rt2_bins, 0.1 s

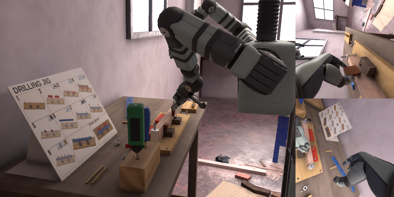R 407 -320 289, 0 0 -100, 87 50 0, 26, tips 13 13 104, 13 66 105, 5 36 62, -8 34 55. L 382 -152 91, 58 -14 -80, -1 98 -18, 15, tips 13 -20 104, 12 -57 105, 5 -38 53, -9 -35 47. Base. Camera 146 1099 432, 27 -94 -23, -96 -27 0

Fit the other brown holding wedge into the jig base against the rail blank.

0 128 128 128 128 128 128 173 128 128 128 128 128 128 128 128 128 128 128 128 128 128 128 128 128 128 254 128 128 128 128 128 128 128 128 128 128 128 128 128 128 128
